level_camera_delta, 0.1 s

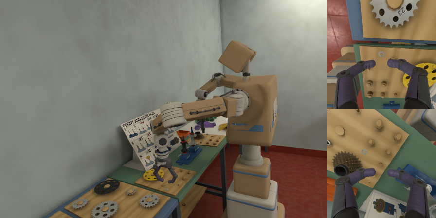R 254 530 1499, 0 100 0, -8 0 -100, 25, tips 0 -21 130, 0 20 130. L -50 578 932, 0 100 1, -88 -1 47, 25, tips 0 21 130, 0 -21 131. Base. Camera 1426, -2 20 98, 99 11 0

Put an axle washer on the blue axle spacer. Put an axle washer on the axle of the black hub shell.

R519525541501514501499t500500500i500501499 L500500500500500500501t500500500i500500500
